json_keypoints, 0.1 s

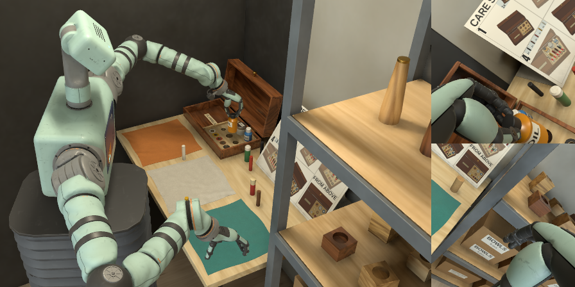R 400 -258 202, 0 0 -100, 99 17 0, 81, tips 13 -10 103, 18 89 104, 3 90 105. L 488 473 176, 0 0 -100, -100 -4 0, 13, tips 13 -24 104, 18 -51 105, 3 -48 105. Base. Camera 313 -1149 1218, 5 81 -59, 100 -6 0
{"right": {"points": [399.8, -258.5, 322.3, 350.2, -266.9, 202.3, 449.3, -249.6, 202.3], "thumb": [12.7, -10.4, 103.3], "index": [17.8, 89.0, 104.3], "middle": [3.4, 89.7, 105.3]}, "left": {"points": [487.5, 473.2, 295.7, 471.3, 472.6, 175.6, 504.3, 473.9, 175.7], "thumb": [12.6, -23.8, 104.4], "index": [17.7, -50.7, 105.2], "middle": [3.1, -48.1, 105.0]}, "base": [0.0, 0.0, 0.000]}

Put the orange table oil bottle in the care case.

{"right": {"points": [399.9, -258.8, 322.2, 350.3, -267.2, 202.2, 449.4, -249.9, 202.2], "thumb": [12.6, -10.3, 103.3], "middle": [3.4, 89.6, 105.3]}, "left": {"points": [484.3, 512.9, 296.0, 474.5, 512.2, 175.9, 494.4, 513.7, 176.0], "thumb": [13.8, -40.6, 99.4], "index": [17.0, -39.9, 101.1], "middle": [3.6, -42.3, 102.4]}, "base": [0.0, -0.2, -0.001]}
